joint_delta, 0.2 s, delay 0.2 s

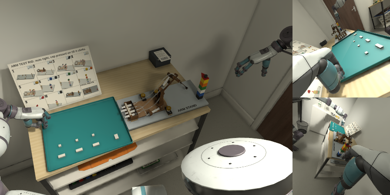R joints -23 127 52 65 149 -82 -83, 805 -449 222, 0 1 -100, 9 100 1, 119, tips 21 -14 152, 30 130 154, 6 130 155. L joints 118 79 -90 65 139 -80 -91, 671 674 32, 7 -16 -98, -36 91 -18, 0, tips 30 -55 100, 26 -59 153, 9 -55 93. Torso joints 292. Base. Camera -36 240 1015, 66 -9 -75, -10 -99 4

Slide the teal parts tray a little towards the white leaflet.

R499500500500500500500500t500500500i500500500m500500500 L497497490491507503487500t500500500i500500501m500500500 B500500500
